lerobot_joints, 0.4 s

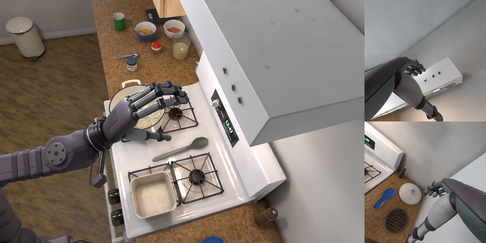R joints -21 23 21 38 -45 95 18, 578 -194 500, 0 0 -100, 100 0 0, 114, tips 15 -24 137, 21 109 141, 4 109 141, -13 110 136, -28 111 118. L joints -5 -1 12 78 -133 15 114, 632 229 732, 97 -1 -23, -23 -11 -97, 114, tips 15 24 137, 21 -109 141, 4 -109 140, -13 -110 136, -28 -111 118. Torso joints 477. Camera 530 -49 1205, 21 48 -85, 95 -29 8
{"right_j1.pos": -21.0, "right_j2.pos": 23.0, "right_j3.pos": 21.1, "right_j4.pos": 38.4, "right_j5.pos": -44.6, "right_j6.pos": 95.1, "right_j7.pos": 18.1, "right_grip.pos": 100, "right_thumb_x.pos": 15.1, "right_thumb_y.pos": -24.4, "right_thumb_z.pos": 137.4, "right_index_x.pos": 21.1, "right_index_y.pos": 109.2, "right_index_z.pos": 140.6, "right_middle_x.pos": 3.9, "right_middle_y.pos": 109.5, "right_middle_z.pos": 140.5, "right_ring_x.pos": -12.5, "right_ring_y.pos": 110.0, "right_ring_z.pos": 135.9, "right_little_x.pos": -28.1, "right_little_y.pos": 111.1, "right_little_z.pos": 118.1, "left_j1.pos": -5.1, "left_j2.pos": -0.9, "left_j3.pos": 11.9, "left_j4.pos": 77.6, "left_j5.pos": -132.5, "left_j6.pos": 15.1, "left_j7.pos": 114.2, "left_grip.pos": 100, "left_thumb_x.pos": 15.1, "left_thumb_y.pos": 24.4, "left_thumb_z.pos": 137.4, "left_index_x.pos": 21.0, "left_index_y.pos": -109.3, "left_index_z.pos": 140.6, "left_middle_x.pos": 4.0, "left_middle_y.pos": -109.4, "left_middle_z.pos": 140.5, "left_ring_x.pos": -12.5, "left_ring_y.pos": -110.1, "left_ring_z.pos": 135.9, "left_little_x.pos": -28.0, "left_little_y.pos": -111.1, "left_little_z.pos": 118.1, "t1.pos": 477.1}

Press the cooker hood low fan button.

{"right_j1.pos": -21.1, "right_j2.pos": 23.0, "right_j3.pos": 21.2, "right_j4.pos": 38.3, "right_j5.pos": -44.6, "right_j6.pos": 95.2, "right_j7.pos": 18.1, "right_grip.pos": 100, "right_thumb_x.pos": 15.1, "right_thumb_y.pos": -24.4, "right_thumb_z.pos": 137.4, "right_index_x.pos": 21.1, "right_index_y.pos": 109.2, "right_index_z.pos": 140.6, "right_middle_x.pos": 3.9, "right_middle_y.pos": 109.5, "right_middle_z.pos": 140.5, "right_ring_x.pos": -12.6, "right_ring_y.pos": 110.0, "right_ring_z.pos": 135.9, "right_little_x.pos": -28.1, "right_little_y.pos": 111.1, "right_little_z.pos": 118.2, "left_j1.pos": -2.8, "left_j2.pos": 2.5, "left_j3.pos": 10.6, "left_j4.pos": 73.4, "left_j5.pos": -159.9, "left_j6.pos": 15.7, "left_j7.pos": 142.1, "left_grip.pos": 100, "left_thumb_x.pos": 15.0, "left_thumb_y.pos": 24.4, "left_thumb_z.pos": 137.4, "left_index_x.pos": 21.0, "left_index_y.pos": -109.3, "left_index_z.pos": 140.6, "left_middle_x.pos": 4.0, "left_middle_y.pos": -109.3, "left_middle_z.pos": 140.5, "left_ring_x.pos": -12.5, "left_ring_y.pos": -110.0, "left_ring_z.pos": 135.9, "left_little_x.pos": -28.0, "left_little_y.pos": -111.1, "left_little_z.pos": 118.1, "t1.pos": 477.1}
